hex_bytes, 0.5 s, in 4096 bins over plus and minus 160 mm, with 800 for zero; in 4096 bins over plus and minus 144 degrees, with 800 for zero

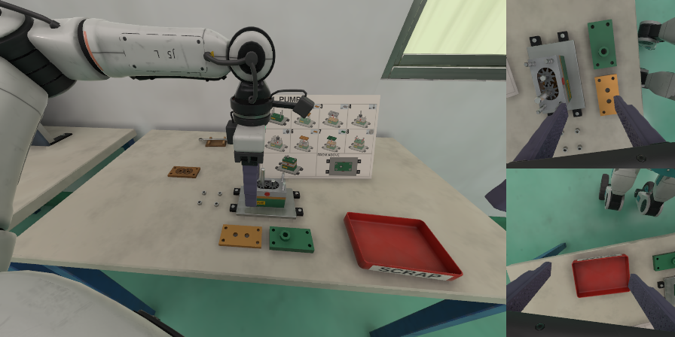R 370 157 112, -1 100 0, -92 -1 40, 128. L -1 280 285, 0 100 1, -8 1 -100, 77. Base. Head 24 38. Camera 430, 0 62 78, 100 0 0

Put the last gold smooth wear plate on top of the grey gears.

8008008008008008000006D19DDC79800800800669800800800800800
